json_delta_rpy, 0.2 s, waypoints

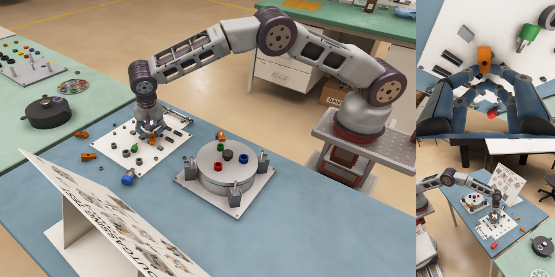R 758 -574 34, -19 -19 -96, 71 -70 0, 14, tips 18 -16 146, 18 14 146, -18 6 146, -18 -4 146. Base. Camera 1280 47 665, -62 -45 -64, -60 80 2

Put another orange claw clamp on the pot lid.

{"arm": {"position": {"x": 8.0, "y": 6.0, "z": 20.0}, "grip": 0.00, "thumb": {"thumb_x": 0.0, "thumb_y": 15.6, "thumb_z": -7.3}, "index": {"index_x": 0.0, "index_y": -23.3, "index_z": -11.3}, "middle": {"middle_x": 0.0, "middle_y": -22.6, "middle_z": -12.5}, "ring": {"ring_x": 0.0, "ring_y": 23.2, "ring_z": -13.4}}}
